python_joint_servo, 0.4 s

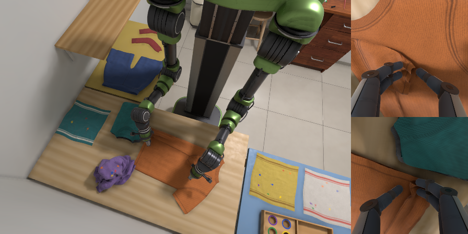R joints 9 -11 115 21 -77 148, 421 -234 30, -12 1 -99, -90 -42 10, 27, tips 0 -22 145, 12 21 146, -12 22 146. L joints -14 6 98 10 -70 166, 523 90 32, -11 1 -99, 88 -47 -10, 27, tips 0 22 145, 12 -22 147, -12 -22 146. Torso joints 587. Base. Camera 685 5 1081, -39 -11 -91, -31 95 1
right.servo_j([0.151, -0.196, 2.009, 0.370, -1.335, 2.579])
right.gripper.move(0.027)
right.move_thumb(0.000, -0.022, 0.145)
right.move_index(0.012, 0.021, 0.146)
right.move_middle(-0.012, 0.022, 0.146)
left.servo_j([-0.242, 0.098, 1.704, 0.180, -1.230, 2.902])
left.gripper.move(0.027)
left.move_thumb(0.000, 0.022, 0.145)
left.move_index(0.012, -0.022, 0.147)
left.move_middle(-0.012, -0.022, 0.146)
torso.move(0.587)
base.move(0.000, 0.000, 0.000)

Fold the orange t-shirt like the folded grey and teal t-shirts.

right.servo_j([0.146, -0.179, 1.983, 0.367, -1.248, 2.573])
right.move_index(0.012, 0.022, 0.146)
left.servo_j([-0.237, 0.123, 1.661, 0.184, -1.143, 2.877])
